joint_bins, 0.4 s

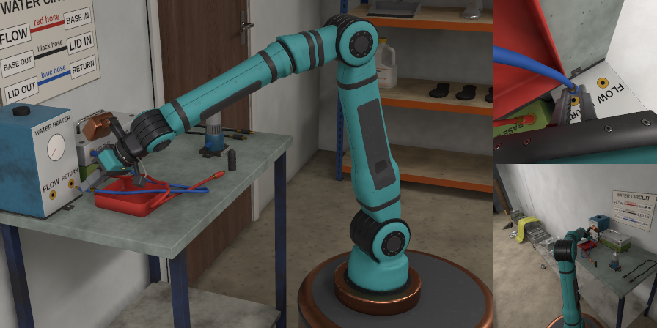R joints -28 8 104 -46 29 86, 810 306 56, 77 1 -64, 27 90 34, 14. Camera 280 1779 721, 9 -92 -38, -100 -8 -2

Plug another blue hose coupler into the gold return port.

128 128 128 124 128 133 1
